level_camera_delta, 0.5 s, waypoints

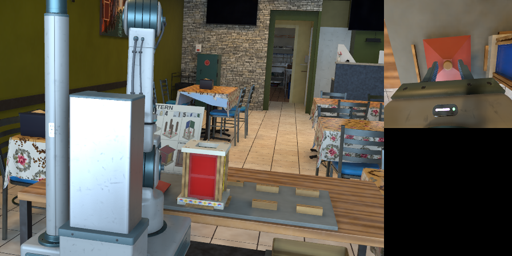R -143 405 1462, 5 96 26, 98 0 -20, 50. Base. Camera 504, 1 17 98, 100 -5 0

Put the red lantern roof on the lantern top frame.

R500517499500500500500 B500500500
